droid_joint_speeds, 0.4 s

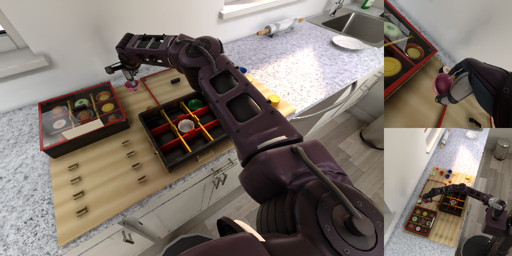R joints 94 17 -113 45 88 -45 34, 715 -128 1001, 0 -1 -100, 100 4 0, 35, tips 13 6 105, 13 70 105, 6 37 56, -8 35 50, -18 34 45. Torso joints 705. Base. Camera 116 -41 1420, 53 -32 -79, -52 -85 0

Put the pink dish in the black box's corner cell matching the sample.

[0.26, 0.72, -0.05, 1.12, -0.07, 0.14, -0.18, 0.75, 0.000, 0.000, 0.000, 0.000, 0.000, 0.000, 0.000, 0.000, 0.000, 0.000, 0.000, 0.000, 0.000, 0.000, 0.000, 0.001, 0.000, 0.000, 0.000]
